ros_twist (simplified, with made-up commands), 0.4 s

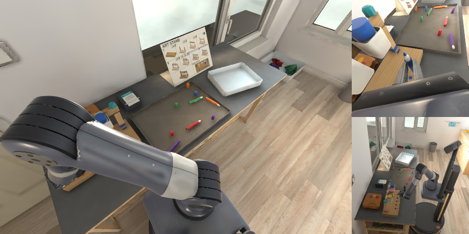R 423 208 145, 46 -67 -58, -80 -60 6, 16. Base. Camera 4 117 784, 51 -31 -80, -52 -86 0

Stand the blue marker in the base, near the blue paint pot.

twist: {linear: {x: 0.064, y: 0.052, z: -0.041}, angular: {x: 0.05, y: -0.11, z: 0.03}}
gripper: {position: 0.007}
cmd_vel: {linear: {x: 0.000, y: 0.000}, angular: {z: 0.000}}
